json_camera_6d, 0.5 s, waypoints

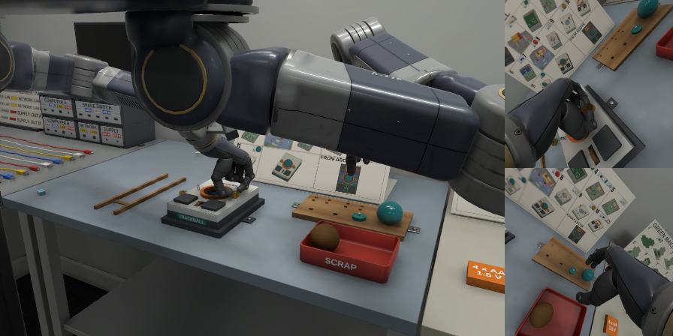R 193 -12 758, 0 95 32, 47 -28 84, 63, tips 15 8 124, 24 85 125, 7 86 126, -10 40 66, -21 40 59. L -39 58 875, 0 95 31, -70 22 -68, 5, tips 18 -33 106, 18 -61 108, 6 -45 63, -10 -43 56, -22 -42 51. Base. Camera 382, 0 -95 -32
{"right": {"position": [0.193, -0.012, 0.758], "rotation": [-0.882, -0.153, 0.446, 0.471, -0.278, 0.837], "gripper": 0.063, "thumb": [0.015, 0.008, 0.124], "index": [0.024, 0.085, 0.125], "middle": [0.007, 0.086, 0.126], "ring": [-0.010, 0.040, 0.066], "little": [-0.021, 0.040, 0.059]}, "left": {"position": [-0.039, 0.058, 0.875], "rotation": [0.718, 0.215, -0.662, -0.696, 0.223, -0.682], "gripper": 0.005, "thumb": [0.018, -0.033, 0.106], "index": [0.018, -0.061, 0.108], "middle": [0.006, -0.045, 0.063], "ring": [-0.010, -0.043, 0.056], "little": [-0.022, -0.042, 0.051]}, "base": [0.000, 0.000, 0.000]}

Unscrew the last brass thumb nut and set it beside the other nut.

{"right": {"position": [0.194, -0.012, 0.758], "rotation": [-0.880, -0.155, 0.450, 0.476, -0.279, 0.834], "gripper": 0.063, "thumb": [0.015, 0.008, 0.124], "index": [0.024, 0.085, 0.125], "middle": [0.007, 0.086, 0.126], "ring": [-0.010, 0.041, 0.065], "little": [-0.022, 0.039, 0.059]}, "left": {"position": [-0.040, 0.059, 0.874], "rotation": [0.935, 0.122, -0.334, -0.355, 0.292, -0.888], "gripper": 0.010, "thumb": [0.018, -0.029, 0.107], "index": [0.018, -0.064, 0.108], "middle": [0.006, -0.045, 0.063], "ring": [-0.010, -0.043, 0.057], "little": [-0.022, -0.042, 0.052]}, "base": [0.000, 0.000, 0.000]}
